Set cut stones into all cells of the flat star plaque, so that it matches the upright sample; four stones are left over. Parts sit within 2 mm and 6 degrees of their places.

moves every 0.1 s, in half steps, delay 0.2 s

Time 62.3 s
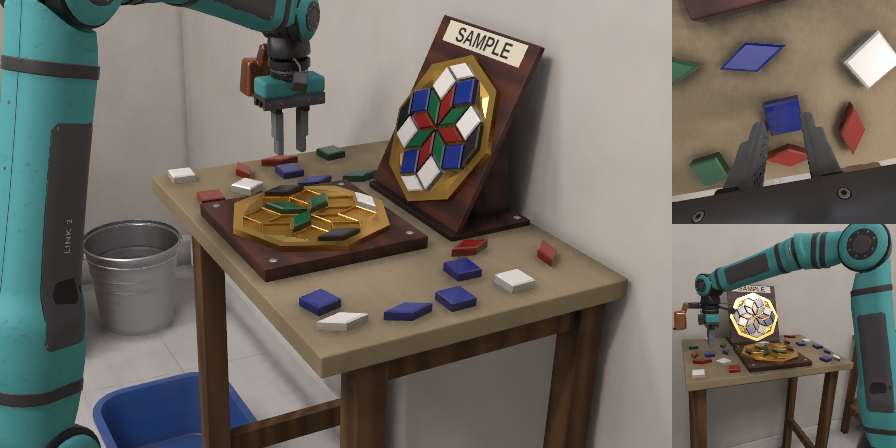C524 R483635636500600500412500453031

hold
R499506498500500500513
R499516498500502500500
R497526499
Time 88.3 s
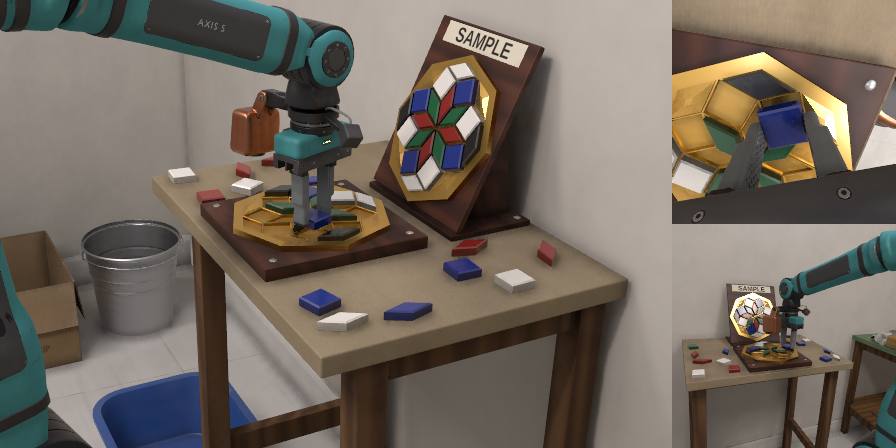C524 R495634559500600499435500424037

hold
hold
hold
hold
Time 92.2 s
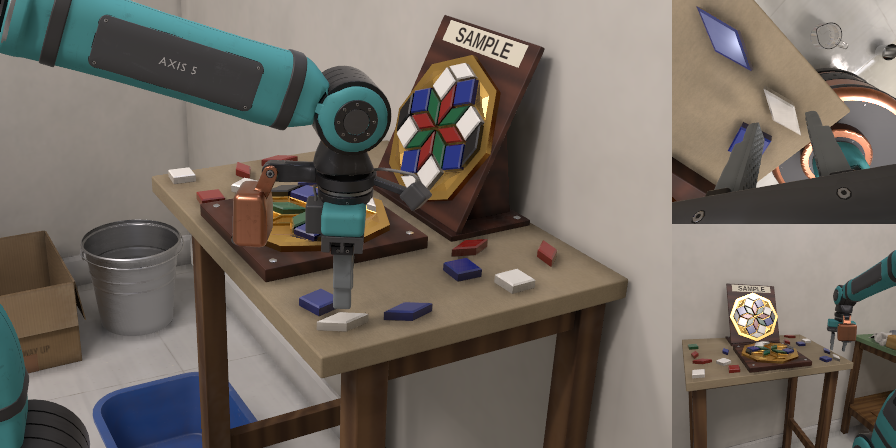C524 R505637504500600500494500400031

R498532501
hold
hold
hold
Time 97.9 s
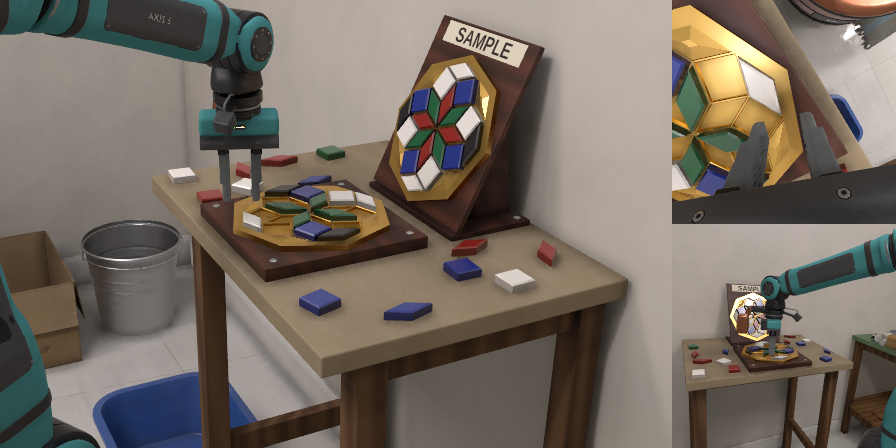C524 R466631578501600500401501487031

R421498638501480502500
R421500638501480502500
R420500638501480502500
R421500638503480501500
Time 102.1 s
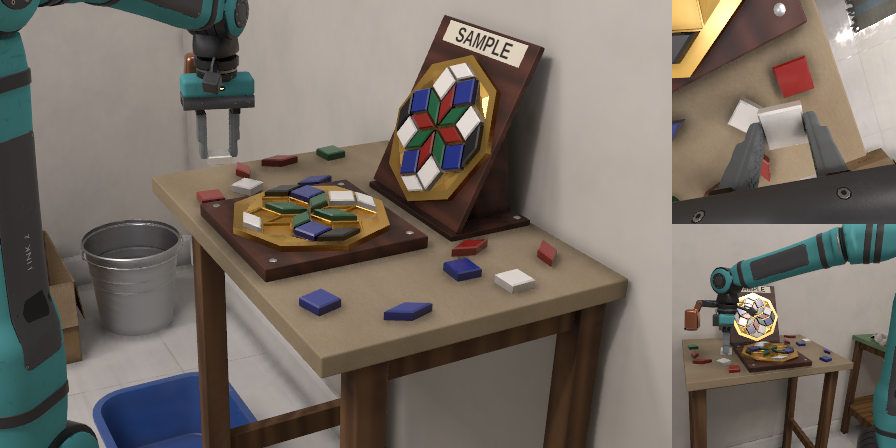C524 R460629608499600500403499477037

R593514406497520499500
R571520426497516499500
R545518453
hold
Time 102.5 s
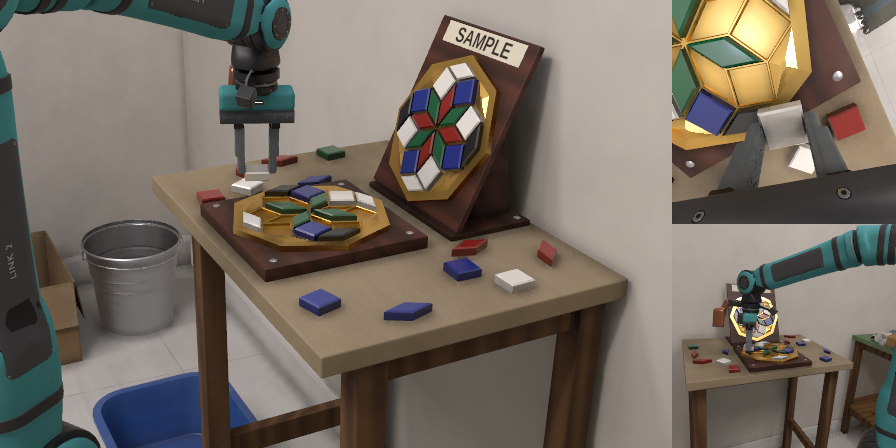C524 R476630592499600500401499489037

hold
hold
hold
hold
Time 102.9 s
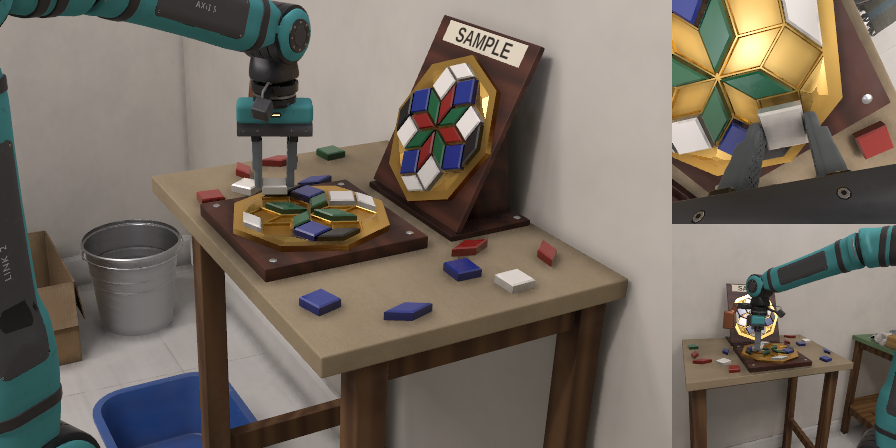C524 R480632588499600499400499492037

R499512498
R499524498499500498500
R499532498
R499530498
R499520498
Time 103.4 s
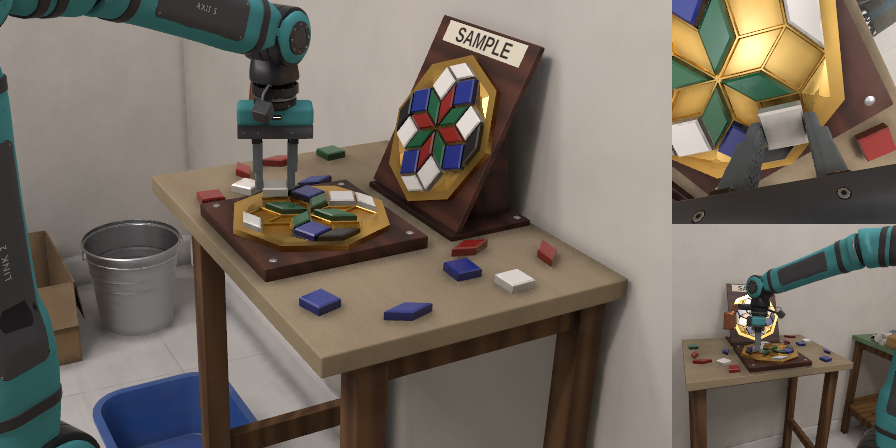C524 R480634588499600499400499492037

hold
hold
R499500498
hold
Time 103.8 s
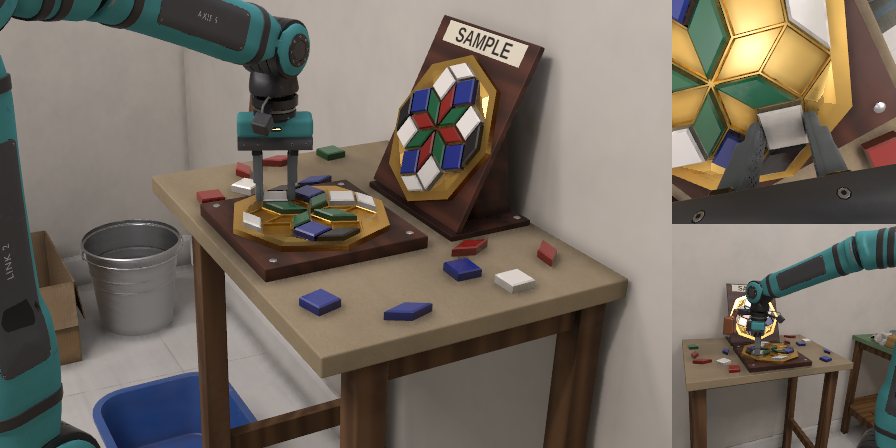C524 R480637588500600499400500492037

hold
R499498498500500500510
R499498498500500500506
hold
hold
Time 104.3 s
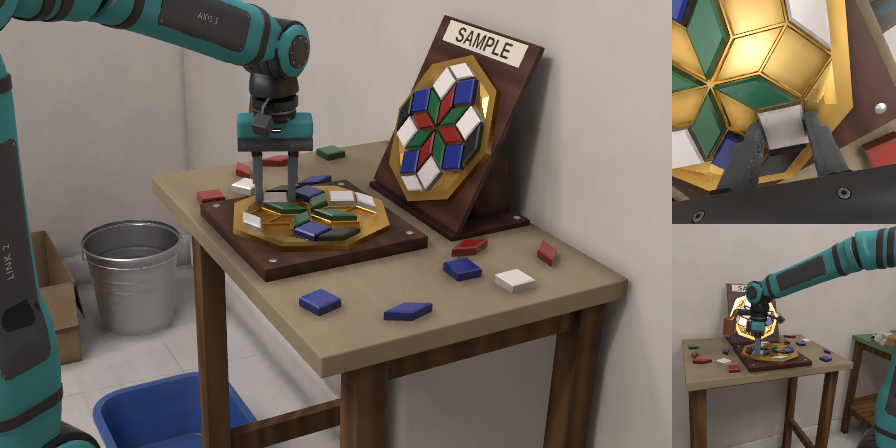C524 R480637588500600499400500492043

R498488501
R496472506
R488460529
R477458564
R464468600502502499500
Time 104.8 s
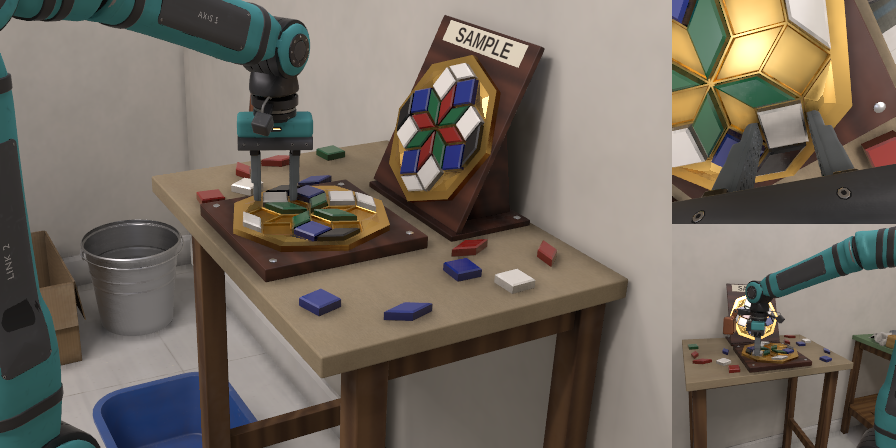C524 R480636588500600499400500492043

R454482626500504500500
R447490642502506499500
R444494650
R444498650503506501500
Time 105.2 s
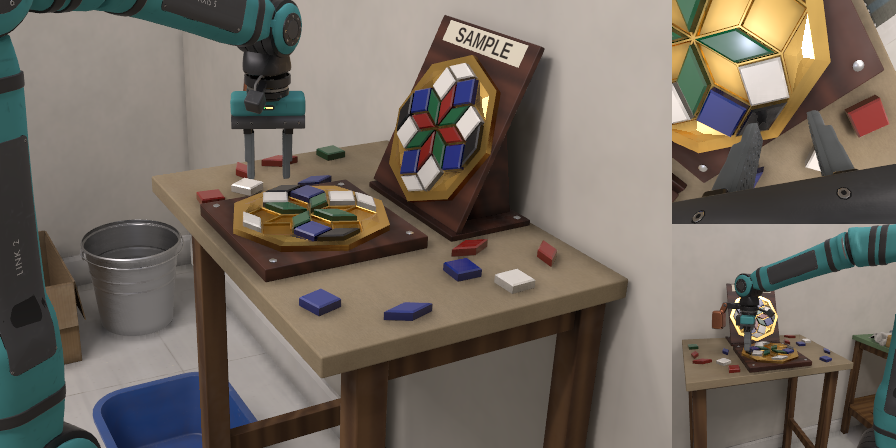C524 R475631602500600499400500493043

R445504647503506501500
R451512630
R461522603503504501500
R473524570
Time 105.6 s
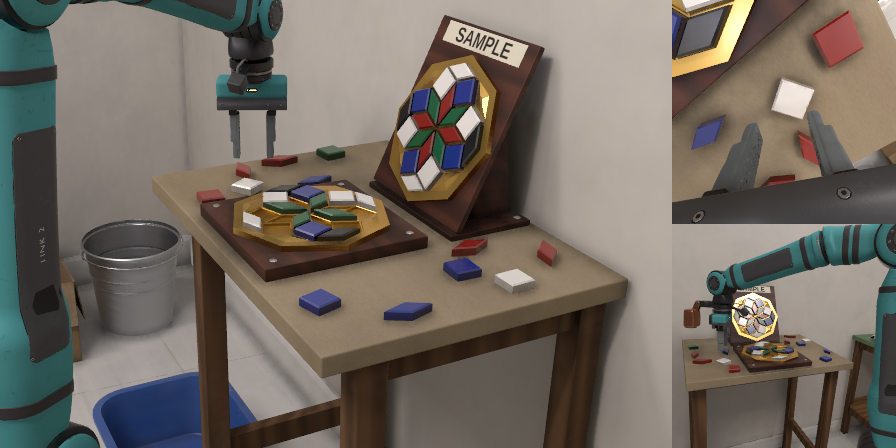C524 R467631624500600499400500496043

R484518539
hold
hold
hold
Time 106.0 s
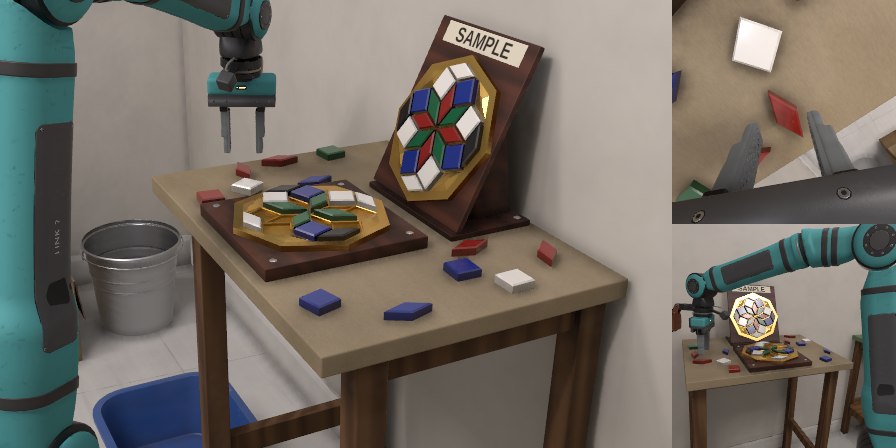C524 R463635636500600500400500497043

hold
hold
R501514497500500500488
R501532497
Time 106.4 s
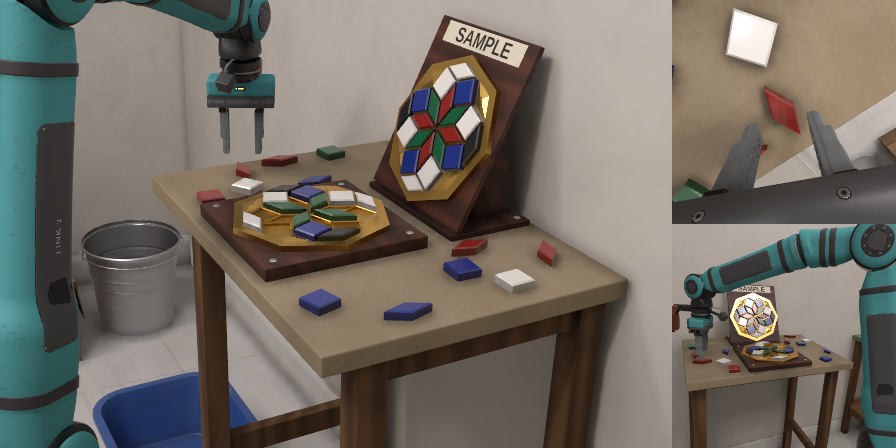C524 R463635636500600500400500497043

R501544497
R499542498
R498530496
hold
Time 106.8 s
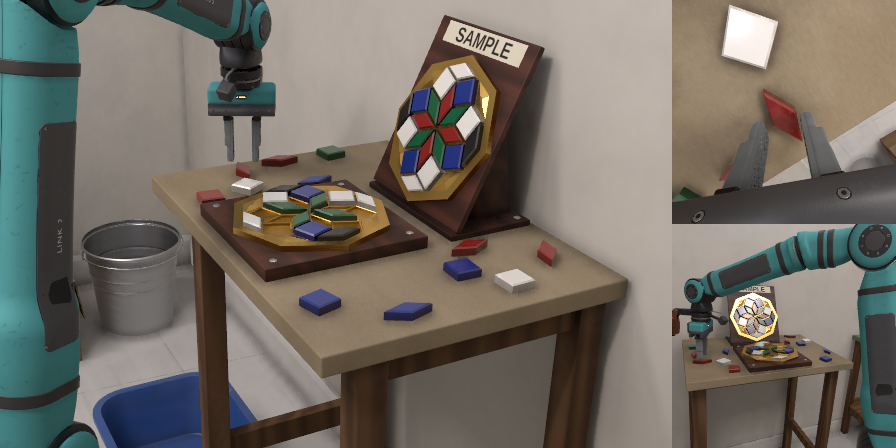C524 R463641636500600500400500497031

hold
hold
hold
R499496498500500500469
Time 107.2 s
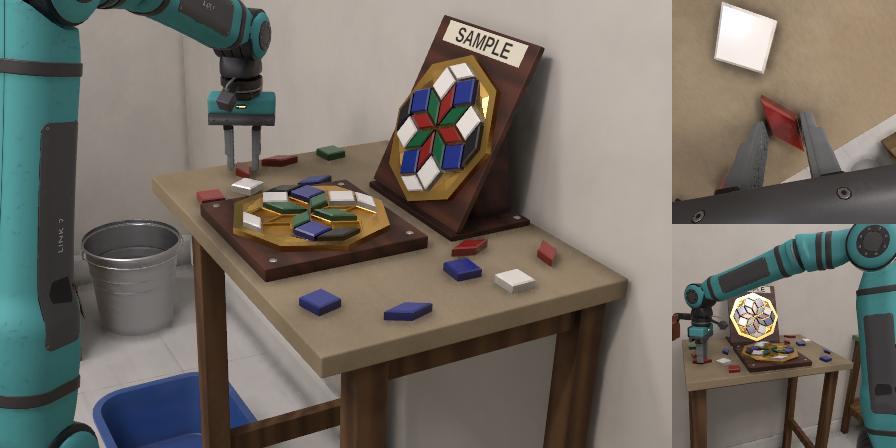C524 R463643636500600500400500497031

hold
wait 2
R499494498
R501478497
R501458493
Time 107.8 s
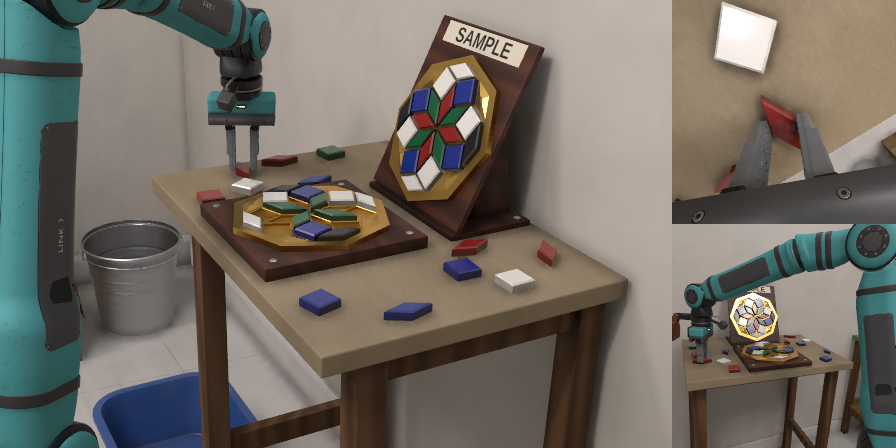C524 R463643636500600500400500497025

R511432476
R523416451
R541424417500498500500
R555444390
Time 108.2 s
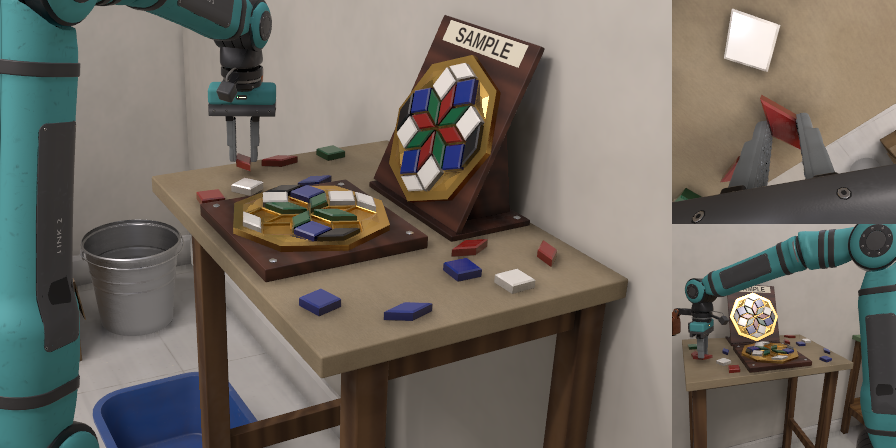C524 R464635634500600500400500497025

R564466369500496500500
R571482359
R571492355499496498500
R573496354499496498500
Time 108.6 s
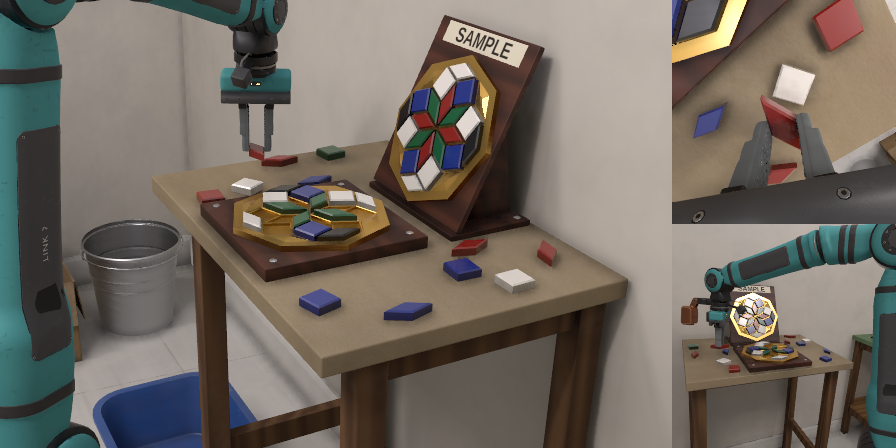C524 R473629617499600501400499496025

R570500357499494498500
R569504365
R556512387
R545516411497498499500
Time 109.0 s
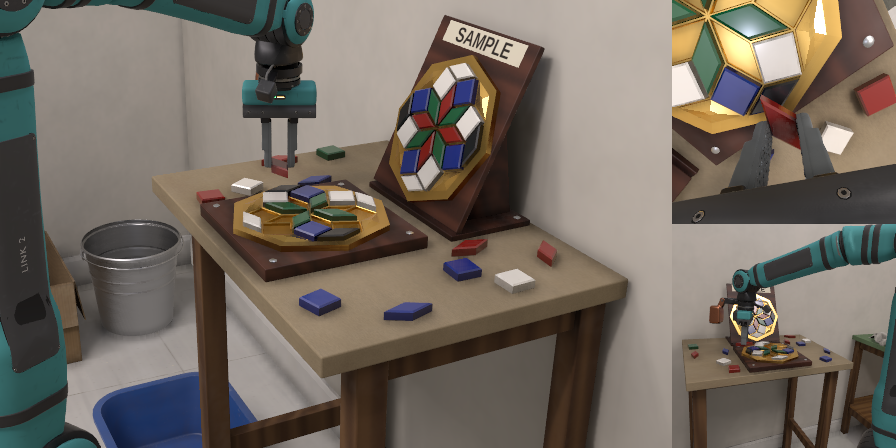C524 R483629596499600501400499493025

R528516443497498499500
hold
hold
hold
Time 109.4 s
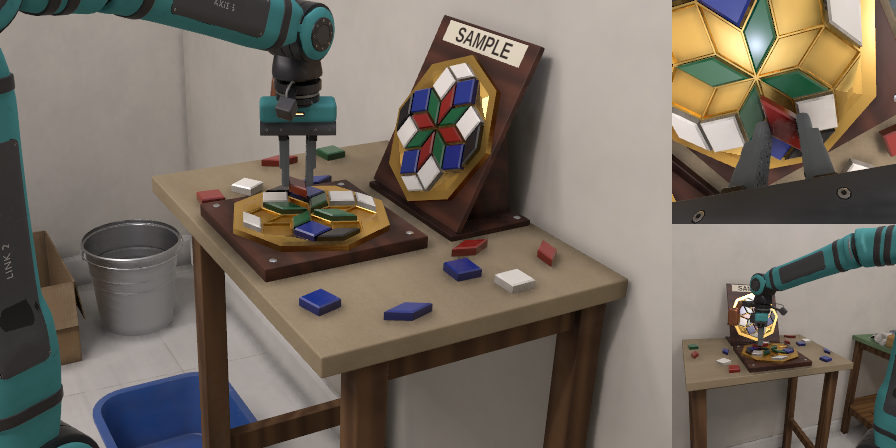C524 R489631585500600500400500492025

hold
hold
R499510498
R499520498
R499526498
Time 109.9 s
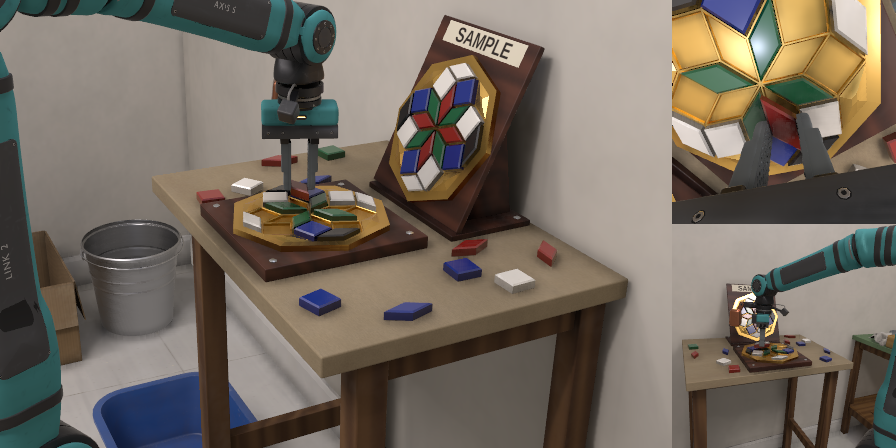C524 R489631585500600500400500492025

R499524498
R499516498
hold
hold
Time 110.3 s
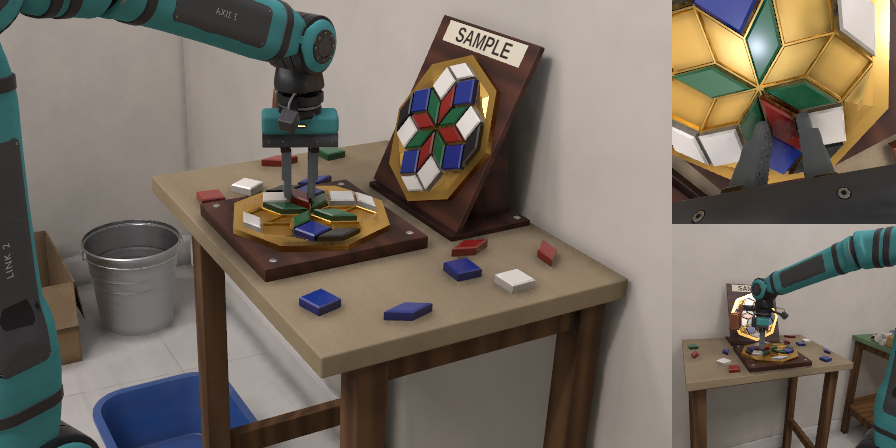C524 R489635585500600499400500492025

hold
hold
R497498499500500500510
R497498499500500500506
hold
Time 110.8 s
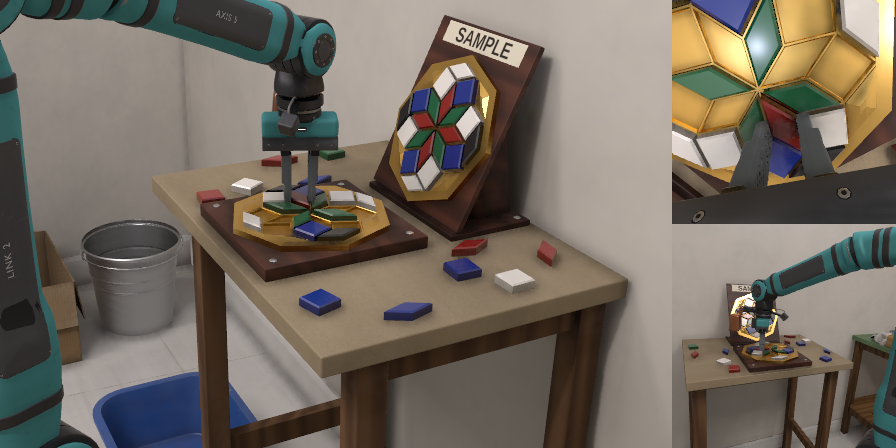C524 R489636585500600500400500492035

hold
R498490501
R493476505500502500500
R480466526500510500500
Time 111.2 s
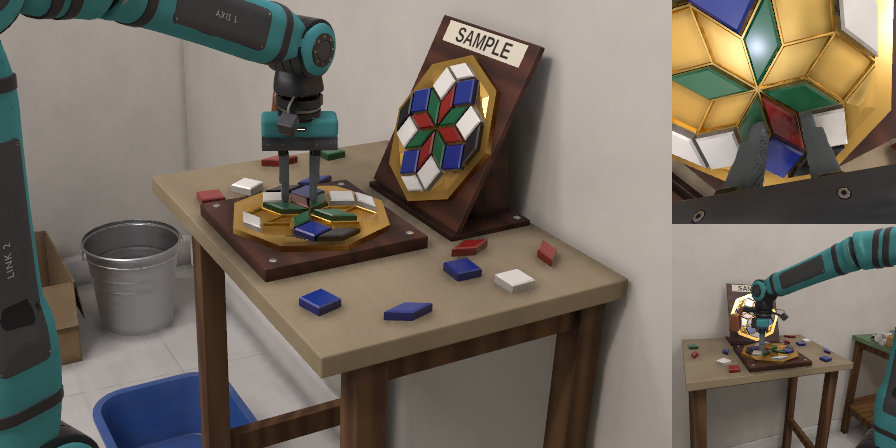C524 R489636585500600500400500492031

R459468557500524500500
R437476587500540500500
R419486610500554500500
R410494621502562499500
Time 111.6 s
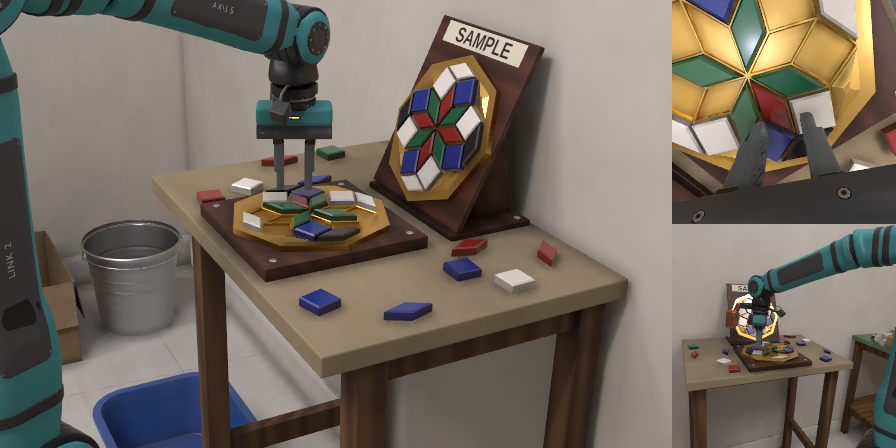C524 R485632591500600499400500501031

R409502623502566499500
R419512610502564499500
R435522588503556501500
R454524561503542501500
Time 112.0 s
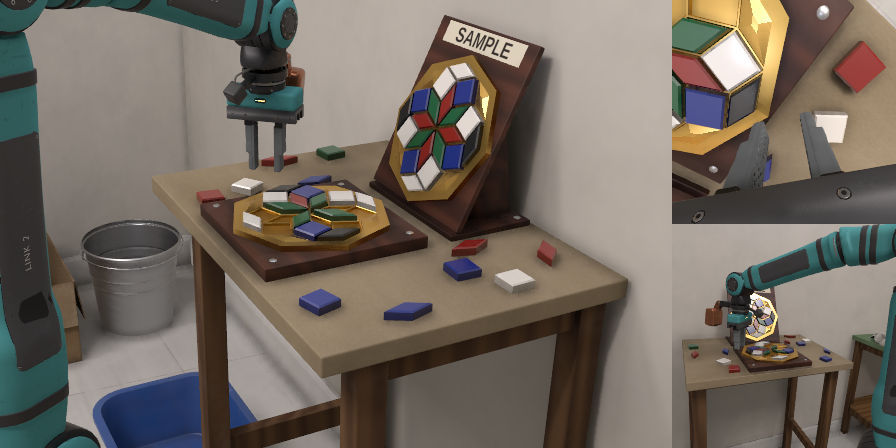C524 R472632609501600499405501533031

hold
hold
hold
R497498499500502500500
